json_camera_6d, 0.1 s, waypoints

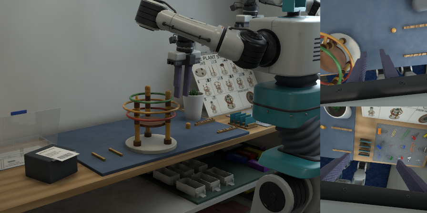R 377 -225 1897, 0 97 25, 78 -15 61, 128. L 81 -49 1696, -6 95 30, 76 -15 63, 34. Base. Camera 552, 0 -97 -25
{"right": {"position": [0.377, -0.225, 1.897], "rotation": [-0.626, -0.195, 0.755, 0.780, -0.152, 0.607], "gripper": 0.128}, "left": {"position": [0.081, -0.049, 1.696], "rotation": [-0.645, -0.268, 0.715, 0.761, -0.149, 0.631], "gripper": 0.034}, "base": [0.000, 0.000, 0.000]}

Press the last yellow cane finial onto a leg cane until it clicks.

{"right": {"position": [0.377, -0.225, 1.897], "rotation": [-0.626, -0.195, 0.755, 0.780, -0.151, 0.608], "gripper": 0.128}, "left": {"position": [0.091, -0.018, 1.735], "rotation": [-0.660, -0.273, 0.700, 0.749, -0.163, 0.642], "gripper": 0.034}, "base": [0.000, 0.000, 0.000]}
